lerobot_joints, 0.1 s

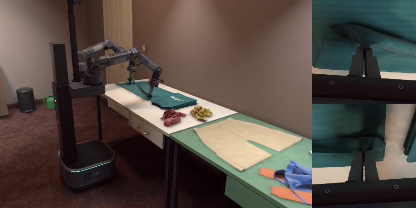R joints 9 74 6 48 -28 79 8, 567 -239 835, -36 0 -93, 0 -100 0, 3. L joints 7 70 3 48 -25 70 5, 626 250 873, -13 1 -99, -2 -100 0, 4. Torso joints 588. Base. Camera -593 -2051 1491, 53 78 -33, 83 -56 2
{"right_j1.pos": 9.2, "right_j2.pos": 74.4, "right_j3.pos": 6.5, "right_j4.pos": 48.3, "right_j5.pos": -27.6, "right_j6.pos": 79.4, "right_j7.pos": 7.6, "right_grip.pos": 3, "left_j1.pos": 6.9, "left_j2.pos": 69.5, "left_j3.pos": 3.0, "left_j4.pos": 47.7, "left_j5.pos": -25.2, "left_j6.pos": 70.3, "left_j7.pos": 4.5, "left_grip.pos": 4, "t1.pos": 588.3, "forward.pos": 0.0, "left.pos": 0.0, "turn_left.pos": 0.0}

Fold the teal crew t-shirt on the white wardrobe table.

{"right_j1.pos": 8.9, "right_j2.pos": 78.4, "right_j3.pos": 6.2, "right_j4.pos": 41.6, "right_j5.pos": -27.4, "right_j6.pos": 83.8, "right_j7.pos": 6.3, "right_grip.pos": 1, "left_j1.pos": 7.2, "left_j2.pos": 73.8, "left_j3.pos": 2.8, "left_j4.pos": 41.4, "left_j5.pos": -24.8, "left_j6.pos": 72.0, "left_j7.pos": 4.0, "left_grip.pos": 1, "t1.pos": 588.3, "forward.pos": 0.1, "left.pos": 0.1, "turn_left.pos": 0.0}
